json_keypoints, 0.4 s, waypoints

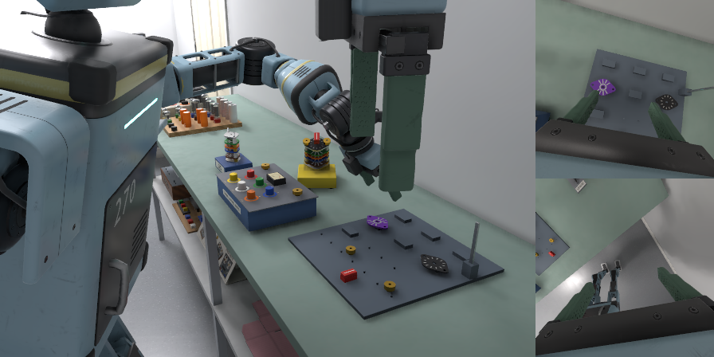R 397 -312 441, 0 0 -100, 0 -100 0, 110. L 546 287 144, 46 20 -87, 41 -91 0, 87. Base. Camera 325 -639 547, -3 93 -37, 100 2 -4
{"right": {"points": [397.5, -312.4, 561.1, 397.5, -247.5, 441.0, 397.5, -377.5, 441.2]}, "left": {"points": [490.6, 263.1, 247.8, 567.2, 238.5, 144.0, 523.9, 335.8, 143.7]}, "base": [0.0, 0.0, 0.000]}

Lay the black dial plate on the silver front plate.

{"right": {"points": [397.5, -312.4, 561.3, 397.5, -247.4, 441.3, 397.5, -377.4, 441.3]}, "left": {"points": [560.2, 169.2, 231.3, 636.8, 144.5, 127.6, 593.6, 241.9, 127.2]}}
